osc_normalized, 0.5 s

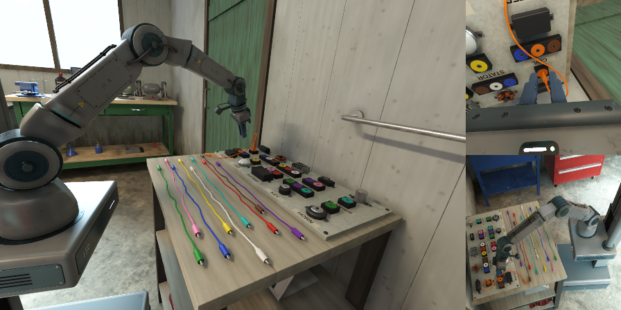R 663 370 117, 31 27 -91, -18 96 22, 18. Base. Camera 386 -521 318, 24 92 -31, 97 -23 7

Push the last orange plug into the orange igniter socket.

[-0.189, -0.001, -0.031, 0.113, 0.460, -0.328, 0.68, 0.000, 0.000, 0.000]
